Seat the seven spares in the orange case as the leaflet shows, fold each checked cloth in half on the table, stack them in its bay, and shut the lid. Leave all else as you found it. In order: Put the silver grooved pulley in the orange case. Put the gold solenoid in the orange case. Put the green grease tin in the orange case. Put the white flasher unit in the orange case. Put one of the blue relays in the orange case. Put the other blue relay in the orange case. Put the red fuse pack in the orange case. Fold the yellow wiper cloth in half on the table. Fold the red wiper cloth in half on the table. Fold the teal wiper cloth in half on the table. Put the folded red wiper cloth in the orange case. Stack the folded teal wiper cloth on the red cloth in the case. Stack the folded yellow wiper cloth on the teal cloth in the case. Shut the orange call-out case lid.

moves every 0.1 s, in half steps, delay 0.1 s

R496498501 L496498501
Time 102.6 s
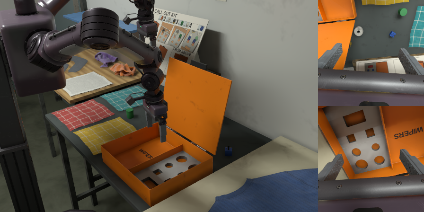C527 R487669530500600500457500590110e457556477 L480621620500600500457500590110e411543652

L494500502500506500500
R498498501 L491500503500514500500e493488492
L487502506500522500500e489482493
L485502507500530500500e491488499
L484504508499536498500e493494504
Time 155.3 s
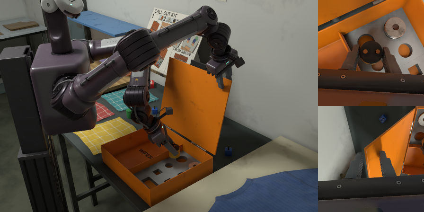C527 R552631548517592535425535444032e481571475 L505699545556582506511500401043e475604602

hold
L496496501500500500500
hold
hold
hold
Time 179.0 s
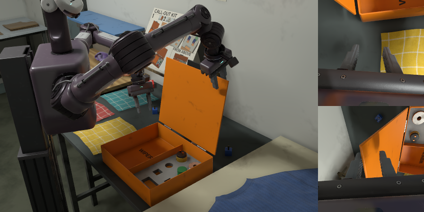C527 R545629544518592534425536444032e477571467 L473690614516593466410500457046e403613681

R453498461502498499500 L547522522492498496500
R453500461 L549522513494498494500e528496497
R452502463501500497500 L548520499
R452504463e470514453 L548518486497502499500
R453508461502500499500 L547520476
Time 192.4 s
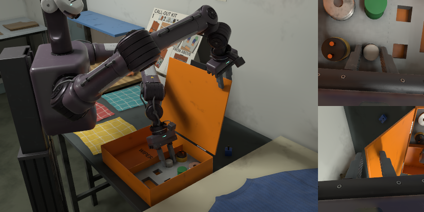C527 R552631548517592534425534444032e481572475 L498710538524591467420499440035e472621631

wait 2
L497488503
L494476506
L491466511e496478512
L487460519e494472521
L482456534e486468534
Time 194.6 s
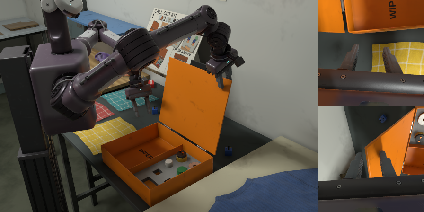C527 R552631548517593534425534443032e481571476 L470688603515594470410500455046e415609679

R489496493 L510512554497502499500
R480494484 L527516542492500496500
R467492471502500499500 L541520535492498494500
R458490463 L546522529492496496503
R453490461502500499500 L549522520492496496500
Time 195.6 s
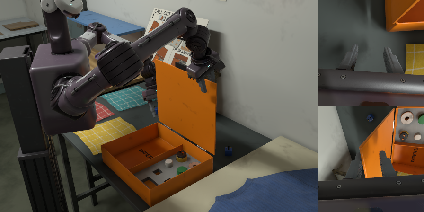C527 R534629535519591536426537444032e471573455 L491698616521589461412500452049e413613680

R454506463501500497500 L554514454499492498500
R453508465501500497500e470520455 L556510452499492498500
R453510465502500499500e471522459 L556506446497488499500
R454514465502500499500e472528461 L560502440497486499500
R457516466501500497500 L561500435499486498500
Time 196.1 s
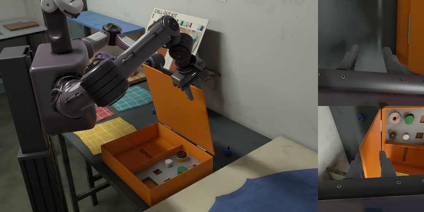C527 R522631526521590537426540445032e462580442 L506702603525589461417500444049e432613674

R458516468 L563498435499484496500
R464514474 L563496437499478496500
R475510483502500499500 L566494440497470497500
R487506492 L568496444496466495500
L568498446496466495500
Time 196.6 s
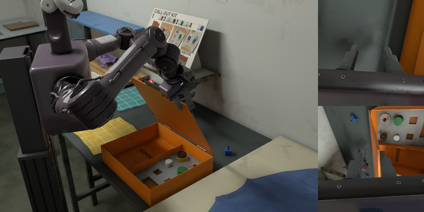C527 R513635519522590539427542446032e455589433 L525702585535587466431500428049e451616662

R497498503 L564496447496464495500
L559496449498464494500
L552498453497464492500
L547500457497464492500
L543500458497464492500
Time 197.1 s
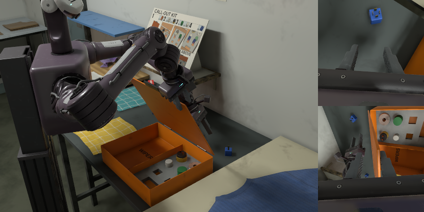C527 R513635519522590538427541446032e455589433 L541701570549585478459500409049e464620646

L540500461497466492500
L530498471498472494500
L519500481499480496500
L509500491
hold
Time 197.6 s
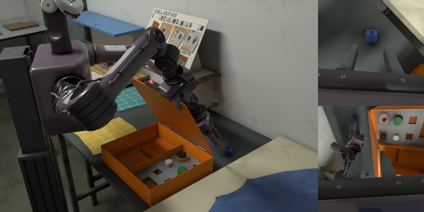C527 R513635519522590539427541446032e455589433 L550702561556582490483500401049e471624630

hold
hold
L504502501
L515510499
L523516499
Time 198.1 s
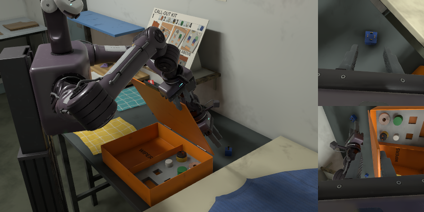C527 R513635519522590538427541446032e455589433 L552703561557582490483500401049e472625629

R498498501 L525520498500502500500
L523520499
L520520497
L515518499
L511516501
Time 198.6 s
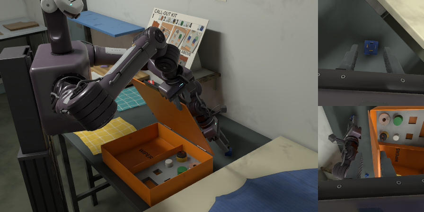C527 R513635519522590538427541446032e455589433 L558709560556582490482500402049e473627623

L506512500
L503506501
L500502500
hold
hold
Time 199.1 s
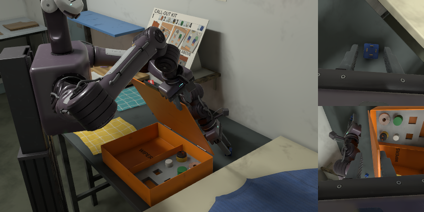C527 R513635519522590538427541446032e455589433 L560711560556582490482500402049e473629621

L497498503500500500497
L497498503500500500497
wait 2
L498498501500500500497
hold
L498498501499500498497
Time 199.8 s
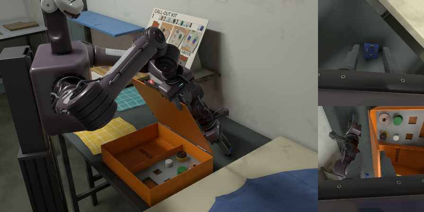C527 R513635519522590538427541446032e455589433 L560711560556582490482500402043e473629621

hold
L497498503500500500497
hold
L498498501500500500497
hold
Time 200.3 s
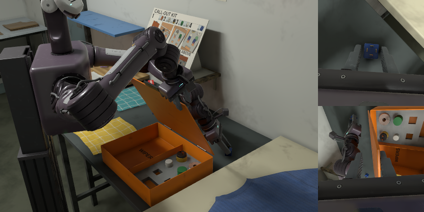C527 R513635519522590538427541446032e455589433 L560711560557582490482500402034e473629621

L496498501500500500497
hold
L497498503500500500497
L499498503
L499498503500500500497
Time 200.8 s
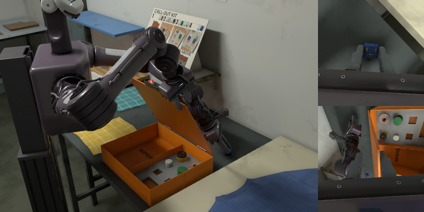C527 R513635519522590538427541446032e455589433 L560711560556582490482500402028e473629621

hold
L496498501500500500497
L496498501499500498497
L498498501499500498497
L498498501500500500497
L498498501500500500497
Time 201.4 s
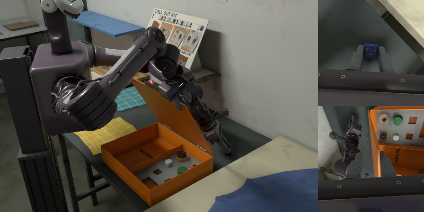C527 R513635519522590538427541446032e455589433 L560711560557582490482500402027e473629621

L496496501500502500497
L489488504501506502497
L480480509501510502497
L466474518499516503497e492476540
L452474527499524504497
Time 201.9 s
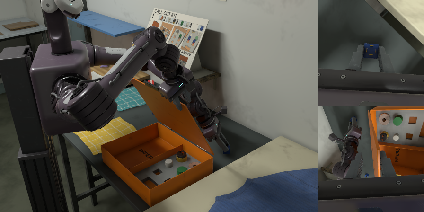C527 R513635519522590539427541446032e455589433 L557709561555582487477501403027e473628624

L442476536502530506497
L434482541502536506497
L430484544502538506497
L426486550502538506497
L423492553504536505497
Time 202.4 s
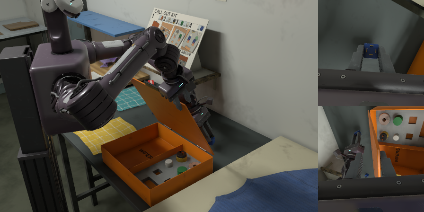C527 R513635519522590538427541446032e455589433 L541703572545585473448500415027e466620644

L420496558504536505497
L417500561504538505497
L418500563504536505497
L419502567504530505497
R499498503 L425498567503524503497
